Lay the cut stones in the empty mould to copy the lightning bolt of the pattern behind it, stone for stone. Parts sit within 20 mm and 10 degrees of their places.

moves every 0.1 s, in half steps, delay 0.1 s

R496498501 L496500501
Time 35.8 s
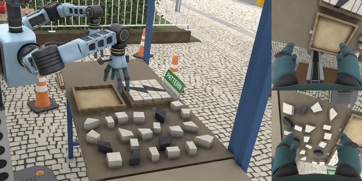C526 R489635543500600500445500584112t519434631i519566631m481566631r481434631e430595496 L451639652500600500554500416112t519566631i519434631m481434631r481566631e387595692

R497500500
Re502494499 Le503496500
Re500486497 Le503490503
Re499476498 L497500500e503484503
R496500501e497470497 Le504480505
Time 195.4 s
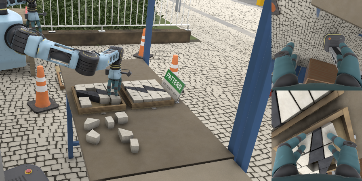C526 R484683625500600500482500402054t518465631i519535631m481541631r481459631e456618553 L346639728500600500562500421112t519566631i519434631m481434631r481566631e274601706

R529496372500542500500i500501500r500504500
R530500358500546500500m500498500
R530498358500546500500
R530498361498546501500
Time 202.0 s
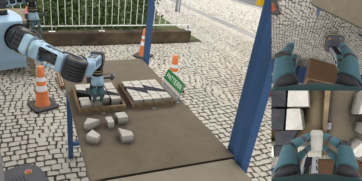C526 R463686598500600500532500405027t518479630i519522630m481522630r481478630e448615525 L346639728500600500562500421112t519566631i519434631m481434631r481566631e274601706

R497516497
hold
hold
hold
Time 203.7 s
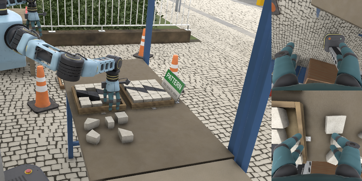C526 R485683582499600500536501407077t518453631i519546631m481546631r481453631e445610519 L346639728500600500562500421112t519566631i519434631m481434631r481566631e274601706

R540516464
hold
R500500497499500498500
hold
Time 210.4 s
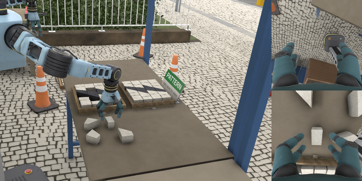C526 R483686561500600501407500463064t519460631i519540631m481540631r481460631e436602508 L346639728500600500562500421112t519566631i519434631m481434631r481566631e274601706

hold
hold
R500516500t500506500i500494500m500494500r500506500
R501532502t500512500i500488500m500488500r500512500
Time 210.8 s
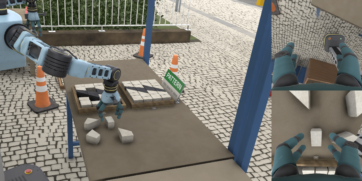C526 R482687561500600500407500464062t519461631i519539631m481539631r481461631e436603508 L346639728500600500562500421112t519566631i519434631m481434631r481566631e274601706

R500530500t500512500i500488500m500488500r500512500
R500516500t500512500i500488500m500488500r500512500
Rt500512500i500487500m500488500r500512500
Rt500508500i500491500
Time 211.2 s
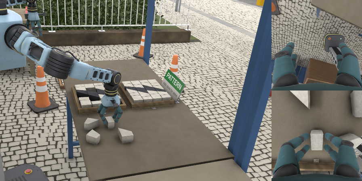C526 R483691561500600500407500464031t519477631i519525631m481525631r481475631e437604509 L346639728500600500562500421112t519566631i519434631m481434631r481566631e274601706

Rt500503499i500493498m500494498r500507498
R497496500t500508497i500485495m500487496r500514495
R497486500t500514494i500477490m500479491r500522491
R500470503i500478491m500479492
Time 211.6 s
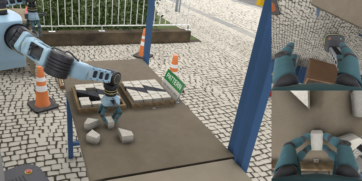C526 R483691561500600500407500464028t519478631i519522631m481522631r481478631e437604509 L346639728500600500562500421112t519566631i519434631m481434631r481566631e274601706

R501444520
R505424540500496500500
R509428560500472500500
R511448569500446500500
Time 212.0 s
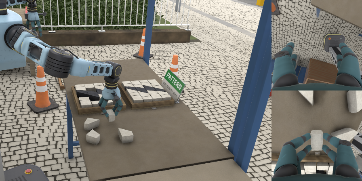C526 R483681565500600500407500462027t519479630i519522631m481522631r481479631e437603509 L346639728500600500562500421112t519566631i519434631m481434631r481566631e274601706

R510472575501426502500
R511486576500418500500
R511494576500416500500e541528552
R510498575502416499500e538520552
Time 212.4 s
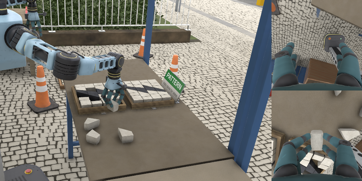C526 R485676579500600500432500427027t519479630i519522631m481522631r481479631e442608515 L346639728500600500562500421112t519566631i519434631m481434631r481566631e274601706

R510498575502418499500
R510498575502418499500
R511498576500418500500
R511498576502416499500
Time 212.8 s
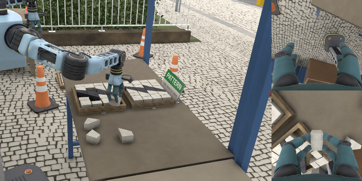C526 R487677592500600500476500403027t519479630i519522631m481522631r481479631e448611525 L346639728500600500562500421112t519566631i519434631m481434631r481566631e274601706

R510500575502416499500
R509500570502422499500
R505500550502446499500
R502498524502472499500
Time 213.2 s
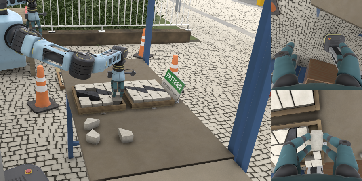C526 R489677605499600500524500403027t519479630i519522631m481522631r481479631e453615536 L346639728500600500562500421112t519566631i519434631m481434631r481566631e274601706

hold
hold
hold
R502504499
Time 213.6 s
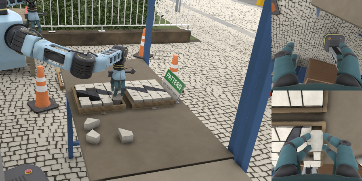C526 R489677607500600500531501405027t519479630i519522631m481522631r481479631e454615539 L346639728500600500562500421112t519566631i519434631m481434631r481566631e274601706

R503512500
R503518500
R502520499
R500520497
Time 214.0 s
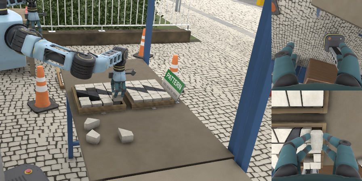C526 R490680607500600500531500405027t519479630i519522631m481522631r481479631e454616540 L346639728500600500562500421112t519566631i519434631m481434631r481566631e274601706

R499520498
R499520498
R499518498
R499516498
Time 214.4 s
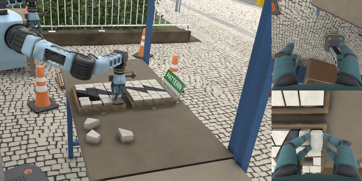C526 R490683607500600500531500405027t519479630i519522631m481522631r481479631e454617540 L346639728500600500562500421112t519566631i519434631m481434631r481566631e274601706

R499514498
hold
hold
hold
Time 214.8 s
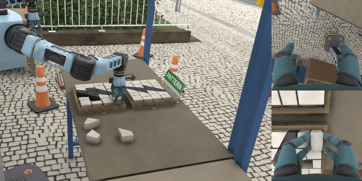C526 R490686607500600500531500405027t519479630i519522631m481522631r481479631e453618541 L346639728500600500562500421112t519566631i519434631m481434631r481566631e274601706

R497498500
hold
Rt500509497i500483494m500484494r500516494
R499498498t500503499i500494498m500495498r500505498
R499498498500498500500t500499500i500501500m500501500r500499500
Rt500497500i500503500m500503500r500497500
R499496498t500495500i500505500m500505500r500495500
R499482498t500482501i500518500m500517500r500482500
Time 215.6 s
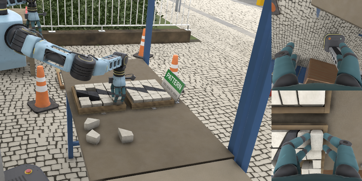C526 R490686607500600500532500405032t519476630i519524631m481524631r481476631e453618541 L346639728500600500562500421112t519566631i519434631m481434631r481566631e274601706

R500472490t500472501i500527500m500527500r500472500
R506474451500506500500i500524500m500524500
R515486405500512500500
R518496371500514500500
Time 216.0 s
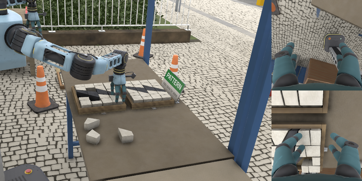C526 R490682603500600500530500405083t519449631i519549632m481549631r481451631e452616535 L346639728500600500562500421112t519566631i519434631m481434631r481566631e274601706

R520498358500514500500
R520498358498514501500
R522498360498514501500r500499500
R522498360497514500500
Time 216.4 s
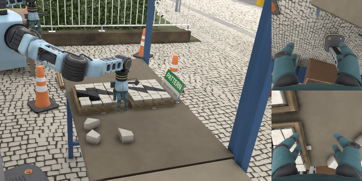C526 R495682579500600501522501402089t519447631i519553631m481553631r481448631e446611520 L346639728500600500562500421112t519566631i519434631m481434631r481566631e274601706

R520500358499514498500
R520504358500514500500
R520512358500514500500
R522520360500514500500
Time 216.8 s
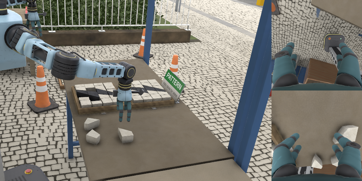C526 R500682555500600501514501401089t519447631i519553631m481553631r481447631e439605511 L346639728500600500562500421112t519566631i519434631m481434631r481566631e274601706

R520526367497514500500
R513520406497510500500
R506508451
hold
